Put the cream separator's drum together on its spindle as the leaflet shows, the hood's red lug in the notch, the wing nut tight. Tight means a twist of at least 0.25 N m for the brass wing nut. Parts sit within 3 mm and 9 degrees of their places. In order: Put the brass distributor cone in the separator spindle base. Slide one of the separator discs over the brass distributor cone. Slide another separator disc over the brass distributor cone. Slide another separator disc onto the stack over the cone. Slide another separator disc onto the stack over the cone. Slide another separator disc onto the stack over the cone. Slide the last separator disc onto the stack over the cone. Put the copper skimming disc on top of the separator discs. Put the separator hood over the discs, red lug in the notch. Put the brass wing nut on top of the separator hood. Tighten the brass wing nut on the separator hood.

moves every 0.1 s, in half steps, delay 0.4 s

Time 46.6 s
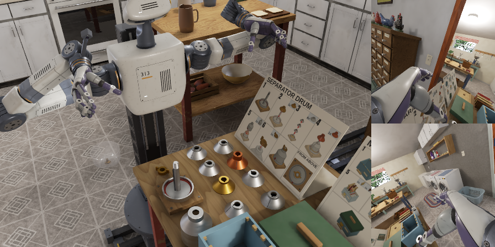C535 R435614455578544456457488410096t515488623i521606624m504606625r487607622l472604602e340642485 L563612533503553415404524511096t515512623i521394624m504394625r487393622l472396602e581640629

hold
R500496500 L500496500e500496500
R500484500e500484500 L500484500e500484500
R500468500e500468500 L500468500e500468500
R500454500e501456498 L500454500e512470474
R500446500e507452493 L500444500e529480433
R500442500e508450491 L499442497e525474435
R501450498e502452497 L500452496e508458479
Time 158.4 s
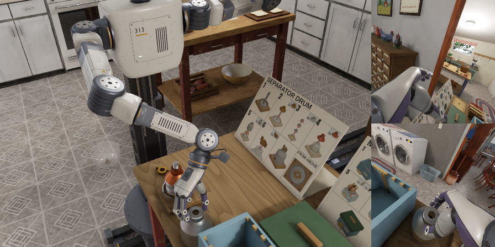C535 R495694418519594473420498440050t515514625i524579626m506579625r490540566l478539560e433617464 L563568533503553415404524511096t515512623i521394624m504394625r487393622l472396602e581597629

Rt501507499i500498499m500498499r500500499l501500499
Rt501513498i500496499m500496498r500500497l501500497
Rt501515498i499494499m500494498
Rt501513498r500500497l501500497
Rt501513498i499493499m500493499r500500497l501500498
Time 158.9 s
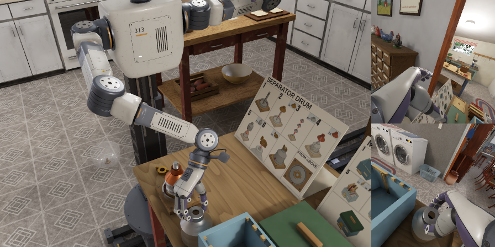C535 R495694418518594473420498440044t515515625i524574626m506574626r490540566l478539560e433617464 L563568533503553415404524511096t515512623i521394624m504394625r487393622l472396602e581597629

Rl501500498
Rr500500497l500500498
hold
Rm500493498r500501497l500500498
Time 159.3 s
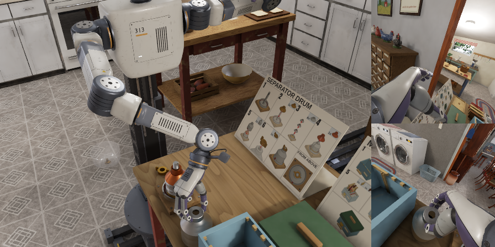C535 R495694418519594473420498440041t515518624i524574625m506575625r490540563l479539557e433617464 L563568533503553415404524511096t515512623i521394624m504394625r487393622l472396602e581597629

R500490500
R499478502
R499460502500496500500t501514498r500501498l500501499
R498446503500490500500
R495434508500478500500
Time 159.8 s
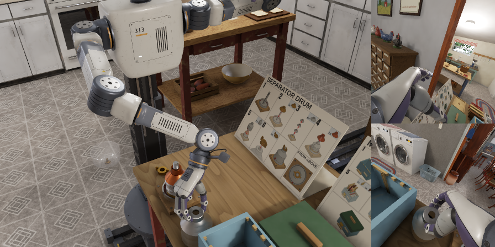C535 R495694418519594473420498440041t515518624i524573625m506574625r490540559l479539553e433617464 L563568533503553415404524511096t515512623i521394624m504394625r487393622l472396602e581597629

R493432515500468500500r499502499l500501499
R490436520501462498500
R489440524501460498500
R486444529500458500500
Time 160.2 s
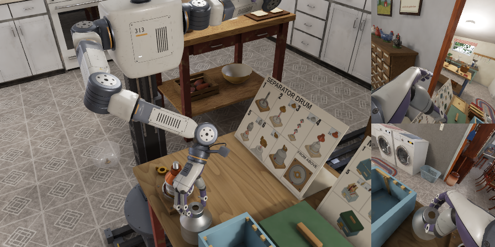C535 R495687418519594473422498437041t515518625i524573625m506574625r490541557l479540552e431612462 L563568532503553415404524511096t515512623i521394624m504394625r487393622l472396602e581597629

R487444535500458500500
R485448538500460500500
R485448538500460500500
R485450538500460500500
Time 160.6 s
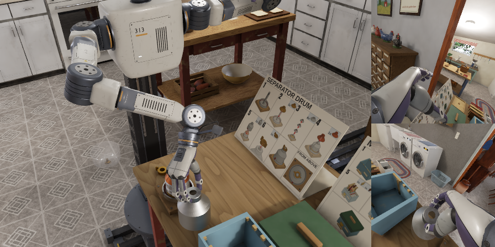C535 R494676422525594478437499422041t515518625i524573625m506574625r490543556l478541551e419602459 L563568533503553415404524511096t515512623i521394624m504394625r487393622l472396602e580597629

R485448538500458500500
R485448538500458500500
R485450538500460500500
R484456544501460498500
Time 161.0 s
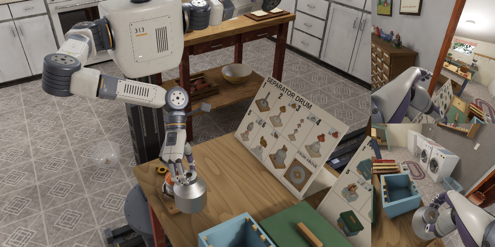C535 R491664430530594487465498406041t515518625i524573625m506574625r490543556l478541551e406594458 L563568533503553415404524511096t515512623i521394624m504394625r487393622l472396602e580597629

R483464549501460498500
R480476554500460500500e445484515
R479486555500458500500e447490516
R480494558502458501500e450498515
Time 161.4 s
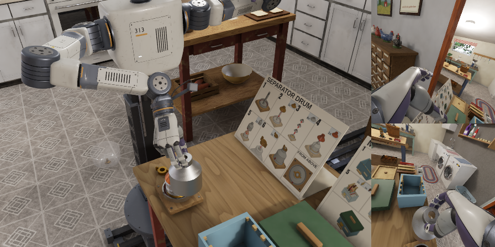C535 R488654438533594496494498400041t515518625i524573625m506574625r490543556l478541551e393588459 L563568532503553415404524511096t515512623i521394624m504394625r487393622l472396602e580597629

R481500556502460501500e453502515
R482516550500460500500e458510514 Le501500498
R486532541501460498500e465516511
R492548523501460498500 Le499498502
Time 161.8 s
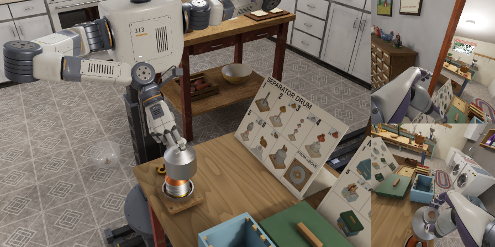C535 R484649449533594505522498403041t515518625i524573625m506574625r490543556l478541551e382585461 L563568533503553415404524511096t515512623i521394624m504394625r487393622l472396602e580597629

R497556508500460500500
R498556499500466500500
R499552497500476500500
R500540500500488500500
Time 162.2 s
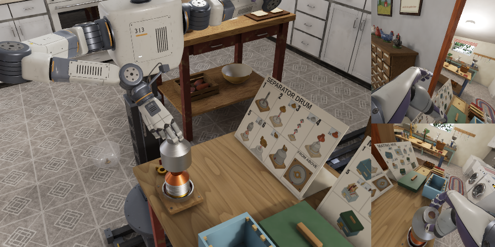C535 R480652459530594514549498413041t515518625i524573625m506574625r490543556l478541551e373587464 L563568533503553415404524511096t515512623i521394624m504394625r487393622l472396602e581597629

R501528503500494500500
R499514502
hold
R500498500
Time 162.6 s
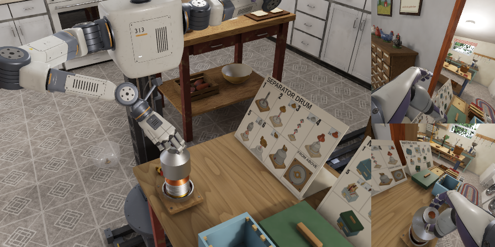C535 R480663460526594521567498426041t515518625i524573625m506574625r490543556l478541551e372592464 L563568532503553415404524511096t515512623i521394624m504394625r487393622l472396602e581597629

hold
hold
hold
R500502500499500502500
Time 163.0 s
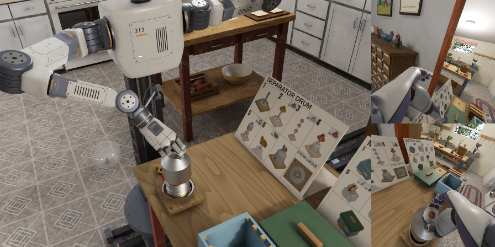C535 R480668461525594522570498429041t515518625i524573625m506574625r490543556l478541551e373594463 L563568533503553415404524511096t515512623i521394624m504394625r487393622l472396602e581597629

R502506501498500503500
R502512501
R500516500
R498522499
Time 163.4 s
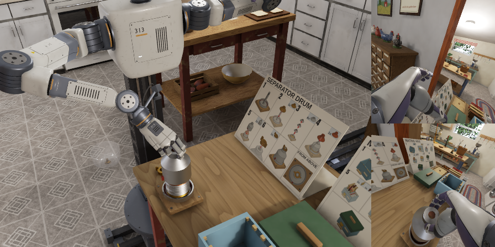C535 R480668461525594522570498429041t515518625i524573625m506574625r490543556l478541551e373594463 L563568533503553415404524511096t515512623i521394624m504394625r487393622l472396602e581597629

R498522499
R499522502
R499520502
R502518501
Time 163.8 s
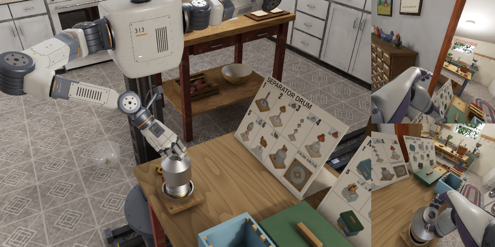C535 R480671461523595521570499429041t515518625i524573625m506574625r490543556l478541551e374595463 L563568533503553415404524511096t515512623i521394624m504394625r487393622l472396602e581597629

R500518500
R500518500
R500518500
R500516500
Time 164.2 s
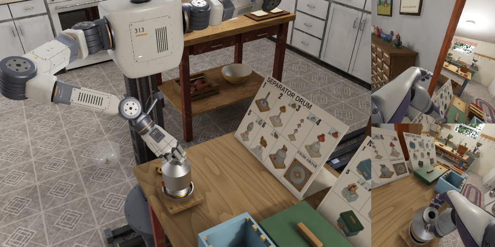C535 R480676461523595521570499429041t515518625i524573625m506574625r490543556l478541551e374599462 L563568533503553415404524511096t515512623i521394624m504394625r487393622l472396602e581597629

R499514502
R499512502
R500510500
R500510500
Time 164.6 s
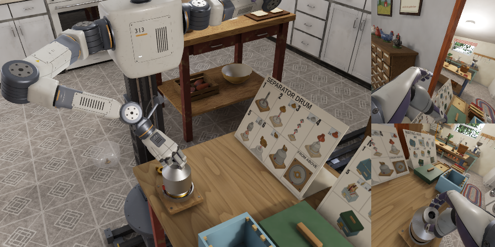C535 R480680461523595521570499429041t515518625i524573625m506574625r490543556l478541551e375602462 L563568533503553415404524511096t515512623i521394624m504394625r487393622l472396602e581597629

R500508500e506502499
Re506498499
hold
hold
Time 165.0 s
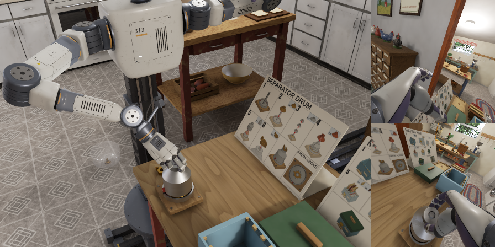C535 R480683461523595521570498429041t515518625i524573625m506574625r490543556l478541551e375604462 L563568533503553415404524511096t515512623i521394624m504394625r487393622l472396602e581597629

hold
R500500500
R500504500
R500506500
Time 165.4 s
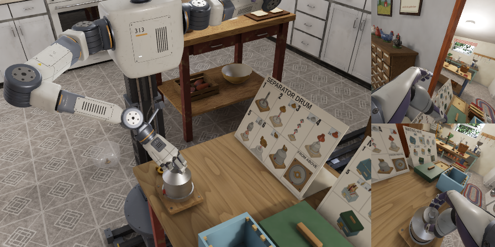C535 R480684461523595521570499429041t515518625i524573625m506574625r490543556l478541551e376604462 L563568532503553415404524511096t515512623i521394624m504394625r487393622l472396602e581597629

R500504500
R500502500
R499502502
hold
hold
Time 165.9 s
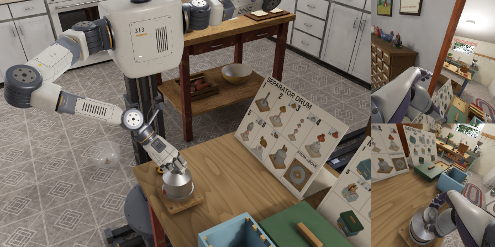C535 R480685460523595521570499429041t515518625i524573625m506574625r490543556l478541551e376605462 L563568533503553415404524511096t515512623i521394624m504394625r487393622l472396602e581597629

R500498500
hold
hold
R500500500t500507499i500497500m500496499
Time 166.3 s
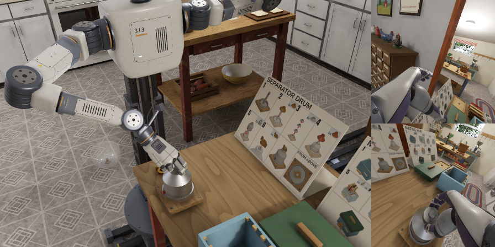C535 R480686461523595521570498429041t515518625i524573625m506574625r490543556l478541551e376605462 L563568533503553415404524511096t515512623i521394624m504394625r487393622l472396602e581597629

Rt501500500i500499500m500499500
Rt500498500i500502500m500502500
Rt500496500i500504500m500504500
Rt500493500i500509500m500509500r500499502l500499501
Rm500507500r501497503l501497503
Rt500497500r500498506l501498505
Ri500501500r500499504
Rt500501500
Rr500500502l500500502
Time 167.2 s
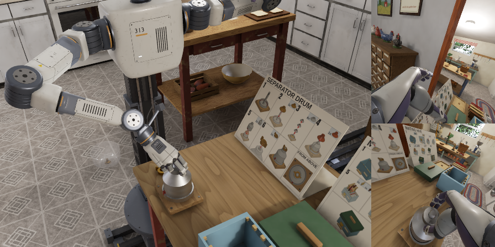C535 R480686460523595521570498429051t515513625i524578626m506579626r490543556l478541551e376605462 L563568533503553415404524511096t515512623i521394624m504394625r487393622l472396602e581597629

Rr500500502
Rr500500502
Rr500500502l501500502
R500498500t500504500i500496500m500496500r500500503
R500484500i500498500m500498500r500500502
R498466499i500497500m500496500
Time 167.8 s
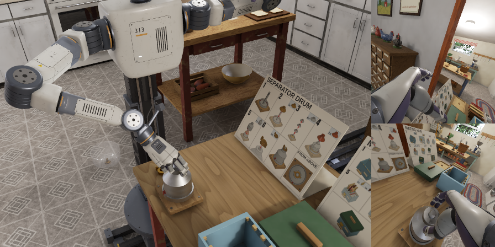C535 R480686461523595521570498429057t515511625i524583626m506583626r490540563l478539557e376606462 L563568533503553415404524511096t515512623i521394624m504394625r487393622l472396602e581597629

R497444501499502502500t500504499i500498499m500497499
R494434506498508503500t500499500i500499500m500499500
R483442530496518507500t500499500e490472505
R471466557494530510500t500499500e499494502
R461500580491536513500e516516494
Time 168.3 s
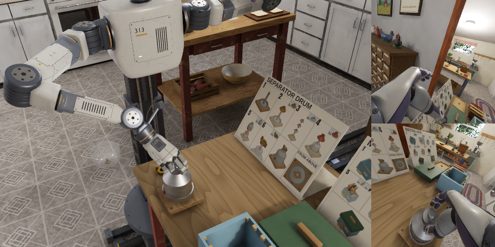C535 R480683460523595521570498429051t515514625i524580626m506580626r490540566l479539559e375603462 L563568533503553415404524511096t515512623i521394624m504394625r487393622l472396602e581597629

R461528587491538513500e542540486
R462548585491538513500e567554481
R466558583493538515500
R471570572495536516500
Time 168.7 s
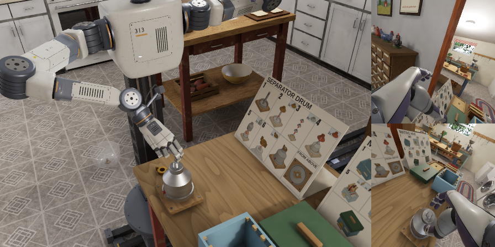C535 R476672466521596515561499421050t515514624i524579626m506579626r490540566l479539559e373598463 L563568533503553415404524511096t515512623i521394624m504394625r487393622l472396602e581597629

R476584560495538516500
R483594541496538517500
R492596528496534517500e584576513
R496586514499528513500e572548513
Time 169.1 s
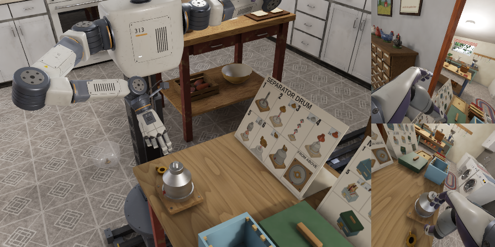C535 R468680482515599505538498408050t515515624i524579626m506579626r490540566l479539559e384608460 L563568533503553415404524511096t515512623i521394624m504394625r487393622l472396602e581597629

R498572506499520509500
R500554500498512506500
R500536500
R500518500
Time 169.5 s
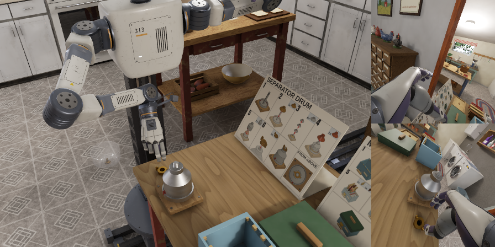C535 R464698491505600499513499401050t515515624i524579626m506579626r490540566l479539559e402626461 L563568533503553415404524511096t515512623i521394624m504394625r487393622l472396602e581597629

hold
hold
R500500500
hold
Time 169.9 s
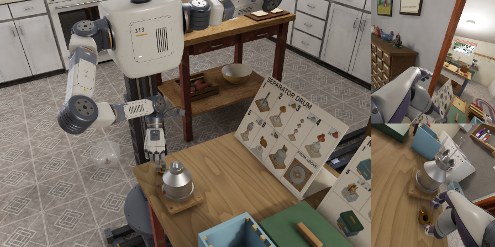C535 R464709492500600498504498400050t515515624i524579626m506579626r490540566l479539559e409632463 L563568533503553415404524511096t515512623i521394624m504394625r487393622l472396602e581597629

R500508500
R500520500
R499530502
R500530500
R502524501
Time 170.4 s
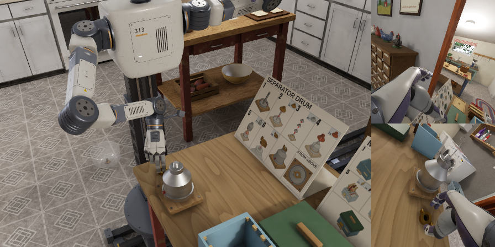C535 R464710491500600498504498400050t515515624i524579626m506579626r490540566l479539559e409632463 L563568533503553415404524511096t515512623i521394624m504394625r487393622l472396602e581597629

R500518500
R500512500
hold
hold
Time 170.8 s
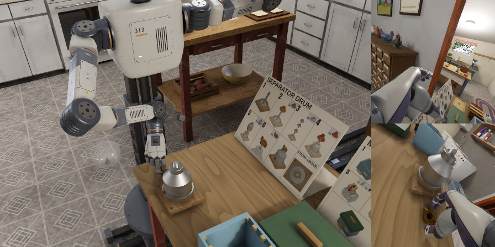C535 R464715492500600498504498400050t515515624i524579626m506579626r490540566l479539559e409635464 L563568533503553415404524511096t515512623i521394624m504394625r487393622l472396602e581597629

R500500500
Rt500505500i500495500m500495500
hold
Rt500505500i500494500m500494500
Rt500504500i500494500m500494500
Rt500504500i500494500m500494500
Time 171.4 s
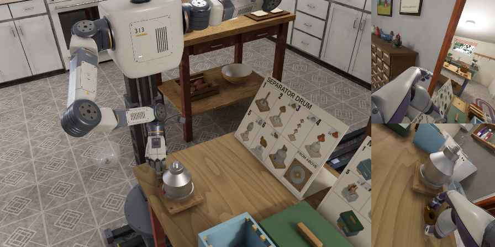C535 R464718492500600498504498400050t515515624i524579626m506579626r490540566l479539559e410636465 L563568533503553415404524511096t515512623i521394624m504394625r487393622l472396602e581597629

Rt500504500i500494500m500494500
Rt500504500i500494500m500494500
Rt500503499i499498499m500498499
Rt500509498i499496499m500497498r500500498l500501499
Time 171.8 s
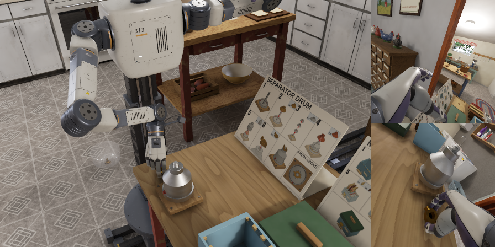C535 R464718492500600498504498400039t515520624i524573626m506573626r490540566l479539559e410636465 L563568533503553415404524511096t515512623i521394624m504394625r487393622l472396602e581597629

Rt501515497i499495498m500495497r500500497l500500497
Rt501515497i499494498m500494498l501500497
Rt501515497i499492498m500492498r500500497l501501497
Rr500500497l501501498
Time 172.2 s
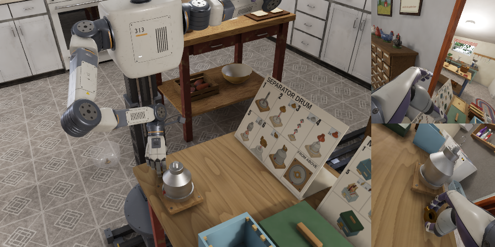C535 R464718491500600498504498400032t515521625i524568626m506568626r490540566l479539559e410636465 L563568533503553415404524511096t515512623i521394624m504394625r487393622l472396602e581597629

Rl500500498
Rr500500497l500500498
R500498500
R500490500r500501497l500501498
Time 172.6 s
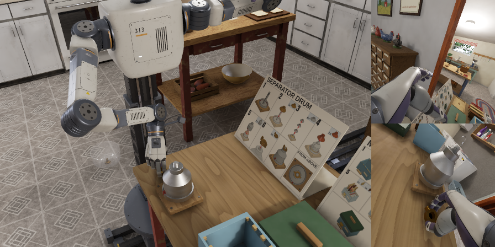C535 R464718492500600498504498400030t515523624i524568625m506568625r490540562l479539556e410636465 L563568533503553415404524511096t515512623i521394624m504394625r487393622l472396602e581597629

R500480500
R500464500
R501450498r500501499l500501499
R505434489
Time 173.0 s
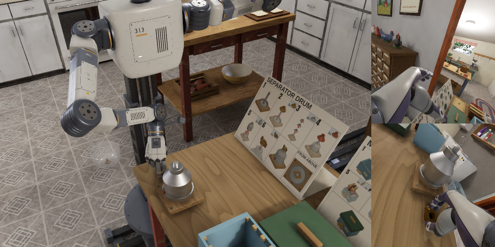C535 R464718492500600498504498400030t515523624i524567625m506568626r490540559l479540553e410636465 L563568533503553415404524511096t515512623i521394624m504394625r487393622l472396602e581597629

R509422482502498501500
R516412467r499501499
R522406457500498500500
R529406447500496500500
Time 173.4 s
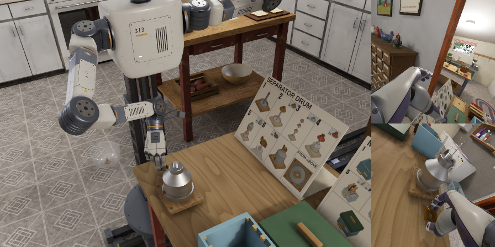C535 R464710491500600498504498400030t515523624i524567625m506568626r490542557l478541552e409633463 L563568533503553415404524511096t515512623i521394624m504394625r487393622l472396602e581597629

R529410443500496500500
R531414439
R530426441500498500500
R533448438
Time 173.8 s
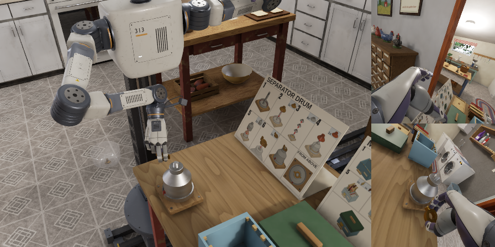C535 R467692484500600498505498400030t515523624i524567625m506568626r490542556l478541551e407621459 L563568533503553415404524511096t515512623i521394624m504394625r487393622l472396602e581597629

R531472439500498500500
R528492444
R523504456
R515514469
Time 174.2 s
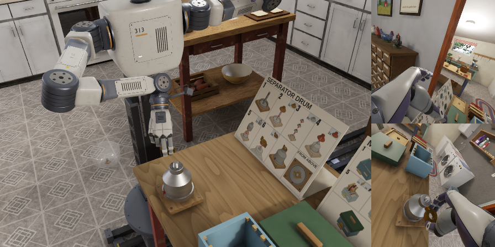C535 R474675472500600498507498400030t515523624i524567625m506568626r490542556l478541551e403607457 L563568533503553415404524511096t515512623i521394624m504394625r487393622l472396602e581597629

R507518485
R503514495
hold
hold
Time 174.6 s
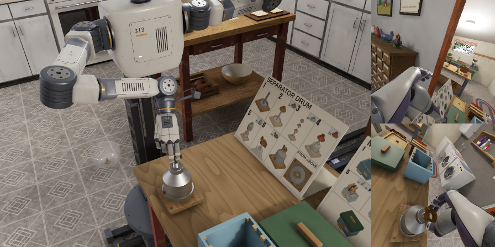C535 R480674462500600499508499400030t516523624i524567625m506568626r490542556l478541551e403604457 L563568533503553415404524511096t515512623i521394624m504394625r487393622l472396602e581597629

hold
R499500502499494502500
R500504500498490503500
R500506500
